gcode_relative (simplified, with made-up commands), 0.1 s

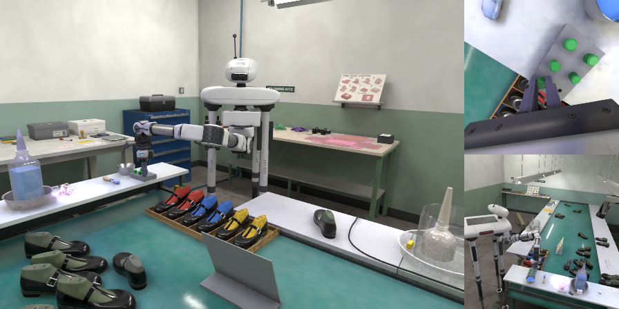R 386 -485 887, 0 -1 -100, -100 -8 0, 14. Base. Camera 1774 -180 1326, -97 8 -24, 8 100 2

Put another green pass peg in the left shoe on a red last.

G91 G1 X0.1 Y3.1 Z11.0 A0.0 B0.0 C0.0 S0.1
